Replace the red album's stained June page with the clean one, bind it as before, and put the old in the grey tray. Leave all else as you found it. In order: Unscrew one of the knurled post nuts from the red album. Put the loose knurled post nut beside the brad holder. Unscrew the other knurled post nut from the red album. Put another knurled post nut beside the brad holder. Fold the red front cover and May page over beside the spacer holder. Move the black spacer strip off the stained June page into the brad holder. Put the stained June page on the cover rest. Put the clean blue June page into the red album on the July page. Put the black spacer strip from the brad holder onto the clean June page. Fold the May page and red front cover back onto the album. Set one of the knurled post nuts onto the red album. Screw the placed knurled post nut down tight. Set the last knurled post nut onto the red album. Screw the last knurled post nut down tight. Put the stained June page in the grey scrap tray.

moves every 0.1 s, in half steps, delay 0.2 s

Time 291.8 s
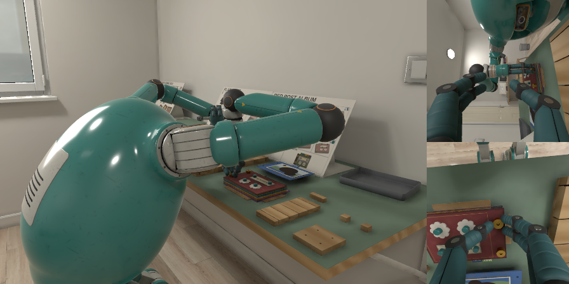C514 R516585491500600500450500587011t500484646i512513647m488514647e569534439 L504552541502496400509600497039t500529646i512472646m488472647e434526596

R500502500500506500500i500500499m500495500
R500500500500516500500m500495500
R500500500500550500500t500503499i500497499m500498499
R500500500499586502500t500507498i500494498m500496498
R500500500499602502500t500509497i500493498m500495497e498482496
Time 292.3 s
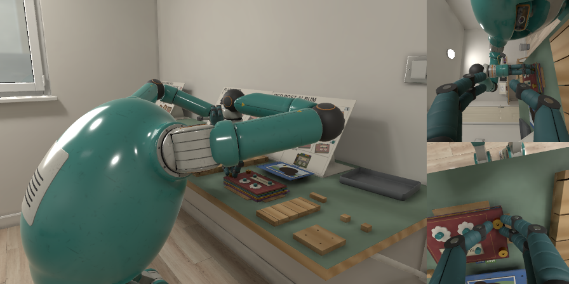C514 R516586491500600500461500592010t500483646i512512647m488509648e569534439 L504552541502496400509600497039t500529646i512472646m488472647e434526596

R500500500499606502500m500494497
R500500500502608501500t500509497i500494498m500493497
R500500500500608500500t500510496i500493497m500493497e496478495
R500500500499606502500t500511496
R499500502499606502500
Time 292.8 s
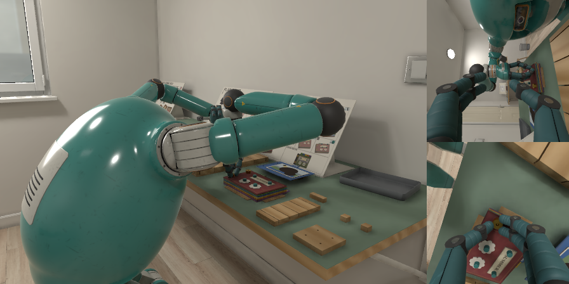C514 R516586491500600500554500584007t500484645i512510646m488508646e568530438 L504552541502496400509600497039t500529646i512472646m488472647e434525596

R499500502500606500500i500493497m500492497
R499500502500606500500t500510496e496476495
R502500501500608503500
R502500501500608503500
R502500501499606502500
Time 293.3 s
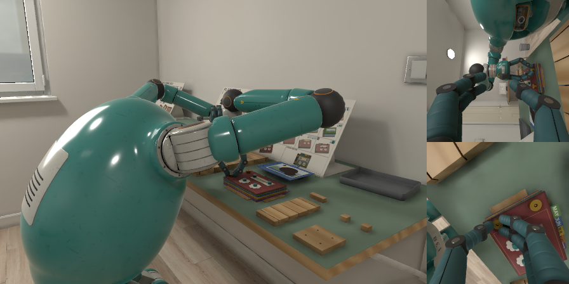C514 R516586491500600500600500500007t500485645i512510646m488508647e567525437 L504552541502496400509600497039t500529646i512472646m488472647e434526596

R500500503499606502500e493478500
R502500501500608500500
R502500501500606500500
R502500501499606502500e494482498
R502500501499608502500
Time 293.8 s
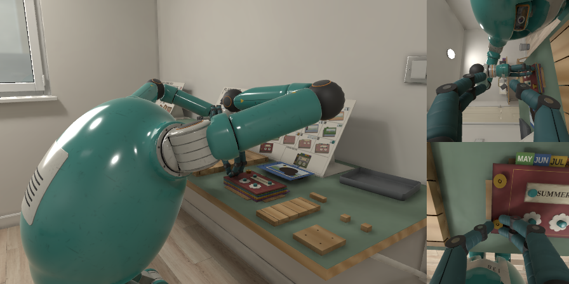C514 R516586491500600501553501415007t500485645i512510646m488508647e566520436 L504552541502496400509600497039t500529646i512472646m488472647e434526596

R502500501499608502500
R503500500499606502500e492480497
R503500500499606502500
R501500498499606502500
R501500498499608502500e490476497
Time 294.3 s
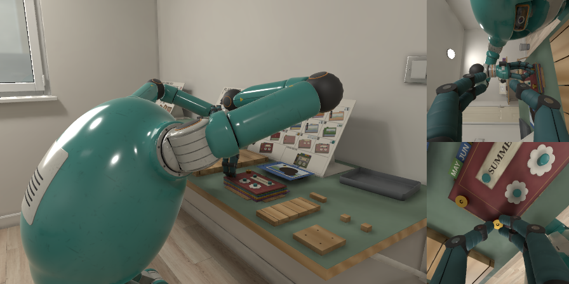C514 R516586491500600500456500410007t500485645i512510646m488508647e564515435 L504552541502496400509600497039t500529646i512472646m488472647e434525596

R501500498499608502500
R500500500499606502500
R500500500499606502500
R500500500499608502500e488476499
R498502499499600502500t500508497i500494498m500494497
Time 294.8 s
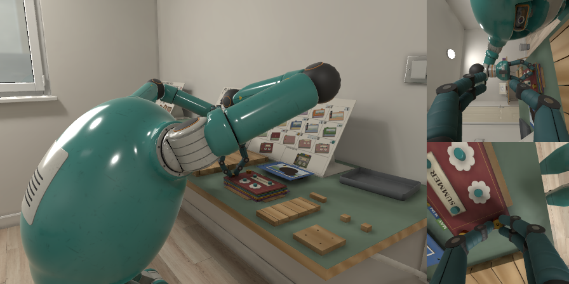C514 R516585491500600501401500489007t500485645i512509646m488508647e562510434 L504552541502496400509600497039t500529646i512472646m488472647e434525596

R498502499499562502500t500504498i500497499m500498498
R500502500499522502500
R500504500
R500504500500500500500
Rm500498500
